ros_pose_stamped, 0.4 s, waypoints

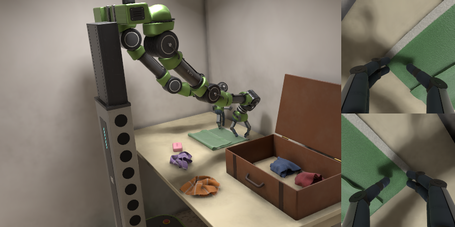R 609 -65 32, 3 0 -100, 77 -64 3, 35, tips 0 -26 146, 12 26 146, -12 25 146. L 603 146 31, 3 0 -100, -72 -69 -3, 34, tips 0 26 145, 12 -25 146, -12 -25 146. Base. Camera -509 -1608 815, 38 87 -31, 90 -43 -9
right_pose: {position: {x: 0.6086, y: -0.0646, z: 0.0316}, orientation: {x: 0.906, y: 0.422, z: 0.016, w: 0.007}}
right_gripper: {position: 0.0345}
right_thumb: {thumb_x: 0.0000, thumb_y: -0.0263, thumb_z: 0.1455}
right_index: {index_x: 0.0115, index_y: 0.0255, index_z: 0.1464}
right_middle: {middle_x: -0.0115, middle_y: 0.0251, middle_z: 0.1465}
left_pose: {position: {x: 0.6033, y: 0.1463, z: 0.0313}, orientation: {x: -0.920, y: 0.391, z: -0.016, w: 0.007}}
left_gripper: {position: 0.0343}
left_thumb: {thumb_x: 0.0000, thumb_y: 0.0263, thumb_z: 0.1452}
left_index: {index_x: 0.0115, index_y: -0.0250, index_z: 0.1465}
left_middle: {middle_x: -0.0115, middle_y: -0.0252, middle_z: 0.1463}
base: {forward: 0.0000, left: 0.0000, turn_left: 0.000}

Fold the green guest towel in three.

right_pose: {position: {x: 0.6112, y: -0.0651, z: 0.0166}, orientation: {x: 0.906, y: 0.422, z: -0.002, w: -0.001}}
right_thumb: {thumb_x: 0.0000, thumb_y: -0.0265, thumb_z: 0.1462}
right_index: {index_x: 0.0115, index_y: 0.0258, index_z: 0.1463}
right_middle: {middle_x: -0.0115, middle_y: 0.0245, middle_z: 0.1457}
left_pose: {position: {x: 0.6066, y: 0.1462, z: 0.0165}, orientation: {x: -0.920, y: 0.392, z: 0.001, w: -0.002}}
left_gripper: {position: 0.0348}
left_thumb: {thumb_x: 0.0000, thumb_y: 0.0266, thumb_z: 0.1453}
left_index: {index_x: 0.0115, index_y: -0.0251, index_z: 0.1466}
left_middle: {middle_x: -0.0115, middle_y: -0.0256, middle_z: 0.1464}
